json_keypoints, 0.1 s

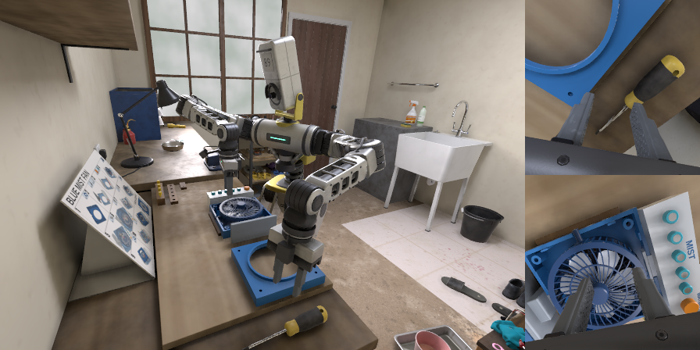R 377 -39 134, 1 -1 -100, -62 -79 1, 46. L 600 341 90, 13 -4 -99, 10 100 -3, 43. Base. Camera 990 535 514, -77 -53 -36, -58 82 3
{"right": {"points": [376.5, -37.6, 253.7, 397.4, -13.2, 133.5, 357.0, -64.9, 133.9]}, "left": {"points": [584.4, 346.2, 208.6, 603.0, 372.6, 88.8, 596.9, 310.1, 90.6]}, "base": [0.0, 0.0, 0.000]}

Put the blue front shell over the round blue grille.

{"right": {"points": [390.5, -89.7, 257.6, 410.9, -65.3, 137.4, 370.5, -117.0, 137.9]}, "left": {"points": [582.2, 307.8, 215.0, 587.5, 336.6, 94.5, 601.2, 275.3, 96.8]}}
